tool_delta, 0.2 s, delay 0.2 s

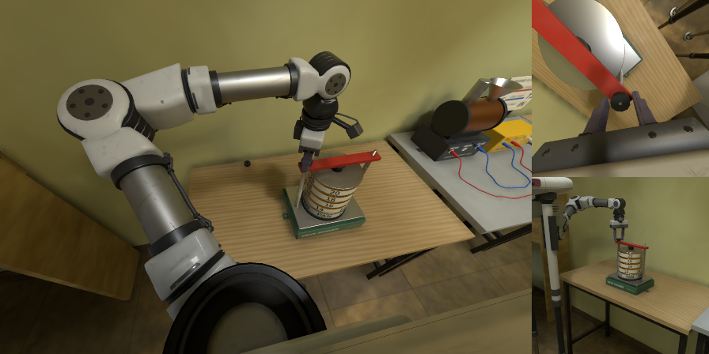R 113 374 373, 0 100 1, -30 1 -95, 41. Base. Camera 676, 0 77 64, 100 0 0

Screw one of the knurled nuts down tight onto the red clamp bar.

R500500500500500498460 B500500500
